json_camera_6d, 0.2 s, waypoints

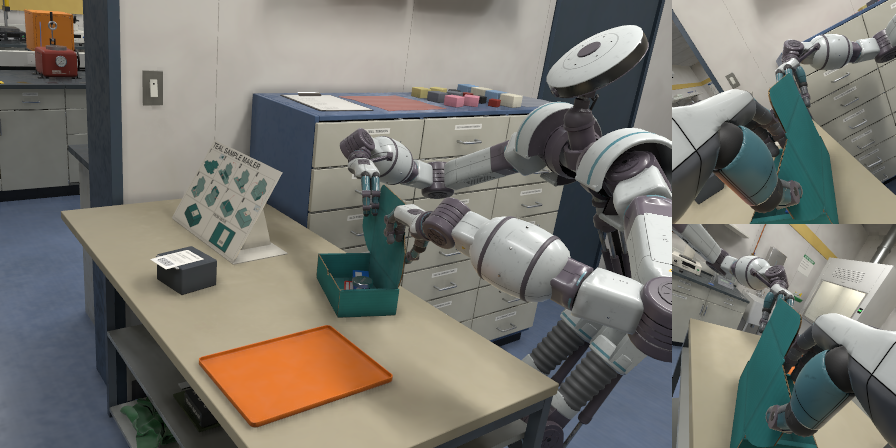R 98 -36 1805, 4 99 -14, 3 -14 -99, 47, tips 22 23 153, 30 91 154, 6 91 154. L 161 56 1568, -20 66 73, 41 73 -55, 46, tips 23 -24 153, 33 -90 155, 9 -91 155. Base. Camera 759, 9 -94 -33
{"right": {"position": [0.098, -0.036, 1.805], "rotation": [0.999, -0.034, 0.032, 0.027, -0.139, -0.990], "gripper": 0.047, "thumb": [0.022, 0.023, 0.153], "index": [0.030, 0.091, 0.154], "middle": [0.006, 0.091, 0.154]}, "left": {"position": [0.161, 0.056, 1.568], "rotation": [0.890, -0.190, 0.415, 0.411, 0.729, -0.548], "gripper": 0.046, "thumb": [0.023, -0.024, 0.153], "index": [0.033, -0.090, 0.155], "middle": [0.009, -0.091, 0.155]}, "base": [0.000, 0.000, 0.000]}

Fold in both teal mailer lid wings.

{"right": {"position": [0.090, -0.033, 1.795], "rotation": [0.961, -0.132, 0.243, 0.224, -0.144, -0.964], "gripper": 0.042, "thumb": [0.021, 0.029, 0.152], "index": [0.030, 0.089, 0.154], "middle": [0.006, 0.091, 0.154]}, "left": {"position": [0.149, 0.053, 1.571], "rotation": [0.971, -0.120, 0.206, 0.224, 0.750, -0.622], "gripper": 0.045, "thumb": [0.021, -0.025, 0.153], "index": [0.034, -0.091, 0.155], "middle": [0.009, -0.091, 0.155]}, "base": [0.000, 0.000, 0.000]}
